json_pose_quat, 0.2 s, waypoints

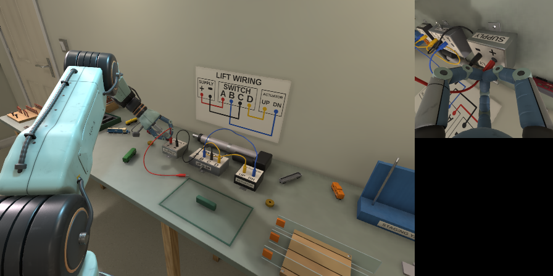R 555 272 934, 32 -65 -69, 69 66 -30, 0, tips 0 -9 133, 5 2 131, -7 6 134. Base. Camera -55 -287 1391, 74 45 -49, 53 -85 2
{"arm": {"position": [0.555, 0.272, 0.934], "rotation": [0.284, 0.308, 0.865, -0.275], "gripper": 0.000, "thumb": [0.000, -0.009, 0.133], "index": [0.005, 0.002, 0.131], "middle": [-0.007, 0.006, 0.134]}, "base": [0.000, 0.000, 0.000]}

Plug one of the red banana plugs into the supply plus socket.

{"arm": {"position": [0.555, 0.272, 0.927], "rotation": [0.283, 0.308, 0.866, -0.275], "gripper": 0.004, "thumb": [0.000, 0.005, 0.123], "index": [-0.010, -0.006, 0.118], "middle": [0.011, -0.006, 0.117]}}
